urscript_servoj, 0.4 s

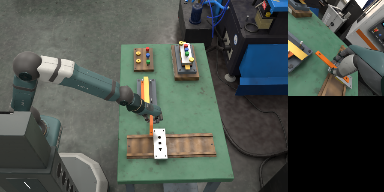R joints 88 13 112 18 0, 98 -535 88, 0 0 -100, 4 -100 0, 12, tips 16 33 124, 23 60 126, 6 59 125. Torso joints 483. Base. Camera -583 -504 1171, 60 0 -80, 1 -100 1
servoj([1.5273, 0.2224, 1.9605, 0.3139, 0.0075])
rq_move(224)
set_thumb([0.016, 0.033, 0.124])
set_index([0.023, 0.060, 0.126])
set_middle([0.006, 0.059, 0.125])
set_torso([0.483])
set_base([0.000, 0.000, 0.0000])

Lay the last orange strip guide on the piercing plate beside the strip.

servoj([1.5297, 0.2217, 1.9604, 0.3146, 0.0060])
rq_move(255)
set_thumb([0.016, 0.038, 0.123])
set_index([0.024, 0.059, 0.124])
set_middle([0.006, 0.057, 0.124])
set_base([0.107, 0.000, -0.0015])
